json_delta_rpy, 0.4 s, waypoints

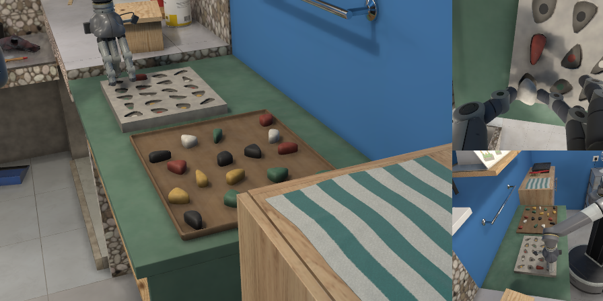R 703 111 74, 0 0 -100, -58 -82 0, 32, tips 0 -30 176, 30 94 177, 0 25 178, -30 96 176. Base. Camera -622 -1006 628, 78 44 -45, 46 -88 -5

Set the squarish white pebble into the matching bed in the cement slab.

{"arm": {"position": {"x": -0.2, "y": -0.4, "z": -17.1}, "rotation": {"roll": 0.1, "pitch": -0.1, "yaw": 0.0}, "grip": 0.11, "thumb": {"thumb_x": 0.0, "thumb_y": 7.8, "thumb_z": -2.0}, "index": {"index_x": 0.0, "index_y": -0.3, "index_z": -0.7}, "middle": {"middle_x": 0.0, "middle_y": -11.8, "middle_z": -3.5}, "ring": {"ring_x": 0.0, "ring_y": 0.5, "ring_z": -0.1}}}
